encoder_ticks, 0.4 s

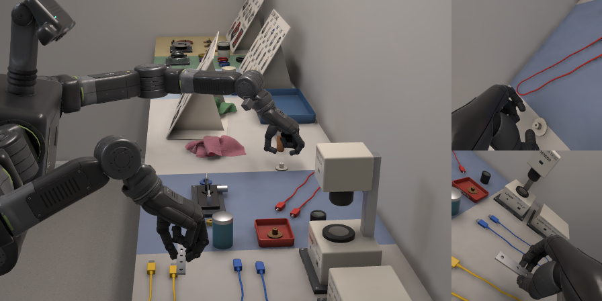R joints 119 99 -87 119 -96 76 -158, 405 -455 127, -1 0 -100, 100 -3 -1, 10, tips 15 34 124, 23 59 125, 6 59 125, -10 38 58, -22 41 51. L joints 99 32 -84 62 81 -57 10, 715 198 42, 0 -1 -100, -93 36 0, 20, tips 17 -22 107, 17 -71 108, 7 -43 74, -10 -40 66, -21 -39 59. Torso joints 175. Base. Camera 381 -1491 733, 9 93 -37, 99 -10 0
3400,3176,1061,3401,960,2916,248,10,15,34,124,23,59,125,6,59,125,-10,38,58,-22,41,51,3169,2416,1088,2750,2970,1402,2158,20,17,-22,107,17,-71,108,7,-43,74,-10,-40,66,-21,-39,59,175,0,0,2048

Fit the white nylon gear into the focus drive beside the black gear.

3400,3176,1061,3401,960,2917,249,0,17,56,116,22,49,122,5,47,120,-10,38,58,-21,41,51,3171,2416,1064,2750,2981,1422,2160,21,17,-21,107,16,-70,108,7,-43,74,-10,-40,66,-21,-39,59,175,0,0,2048
